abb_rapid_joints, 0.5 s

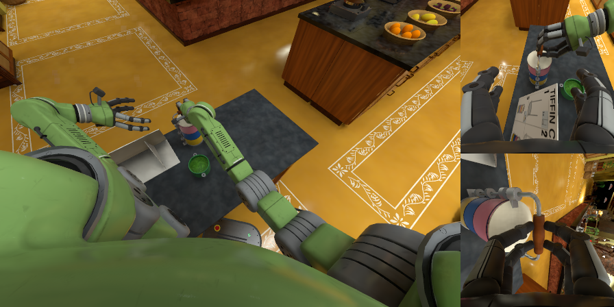R joints -46 21 37 49 17 -61 14, 583 335 1046, 55 60 -58, 38 44 82, 12, tips 19 -11 146, 18 17 146, -18 16 146, -18 -12 145. L joints 62 -9 86 37 118 -145 73, 452 461 1134, 64 -51 -58, -62 -79 0, 126, tips 19 72 146, 18 -71 147, -18 -71 147, -18 71 147. Torso joints 770. Base. Camera 99 17 1598, 47 9 -88, 19 -98 0
T_ROB_R: MoveAbsJ [-46.4,20.7,37.2,48.9,17.1,-60.6,14.4], vmax, fine, tool0;
T_ROB_R: g_MoveTo 12.0;
T_ROB_R: Set_thumb [18.5,-11.0,145.9];
T_ROB_R: Set_index [18.4,17.0,146.0];
T_ROB_R: Set_middle [-18.4,16.2,146.0];
T_ROB_R: Set_ring [-18.4,-12.2,145.3];
T_ROB_L: MoveAbsJ [61.8,-8.6,86.3,36.8,117.8,-145.3,73.1], vmax, fine, tool0;
T_ROB_L: g_MoveTo 126.1;
T_ROB_L: Set_thumb [18.8,71.6,146.3];
T_ROB_L: Set_index [18.4,-70.8,146.7];
T_ROB_L: Set_middle [-18.4,-71.0,147.0];
T_ROB_L: Set_ring [-18.4,70.5,146.6];
Set_torso [769.7];
Set_base [0.0,0.0,0.0];

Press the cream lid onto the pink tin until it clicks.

T_ROB_R: MoveAbsJ [-46.5,20.8,37.3,48.8,17.0,-60.7,14.6], vmax, fine, tool0;
T_ROB_R: g_MoveTo 16.5;
T_ROB_R: Set_thumb [18.5,-13.8,146.0];
T_ROB_R: Set_index [18.4,19.4,146.4];
T_ROB_R: Set_middle [-18.4,18.6,146.5];
T_ROB_R: Set_ring [-18.4,-14.4,145.4];
T_ROB_L: MoveAbsJ [61.8,-8.7,86.2,36.8,117.8,-145.3,73.1], vmax, fine, tool0;
T_ROB_L: Set_thumb [18.7,72.0,146.5];
T_ROB_L: Set_index [18.4,-71.1,146.5];
T_ROB_L: Set_middle [-18.4,-71.6,147.0];
T_ROB_L: Set_ring [-18.4,71.0,147.0];
